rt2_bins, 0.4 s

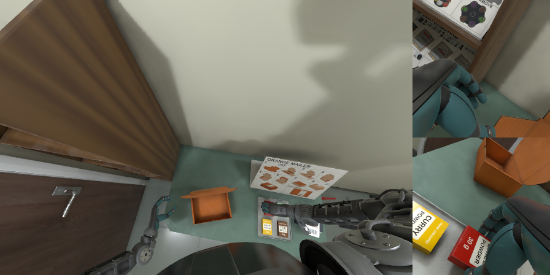R 30 -365 872, 1 0 -100, 34 94 1, 50, tips 16 14 124, 21 79 125, 4 79 125, -12 79 122. L 193 179 1008, 31 -81 -50, -93 -37 1, 36, tips 15 -21 125, 21 -72 125, 4 -73 125, -13 -73 122. Base. Head -12 69. Camera 215 -12 1810, 35 -8 -93, -21 -98 0

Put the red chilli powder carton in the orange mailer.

0 128 128 132 128 128 128 162 128 128 128 128 128 128 128 128 128 128 128 128 128 128 128 128 128 128 159 128 128 128 128 128 128 128 128 128 128 128 128 128 128 128 128 128
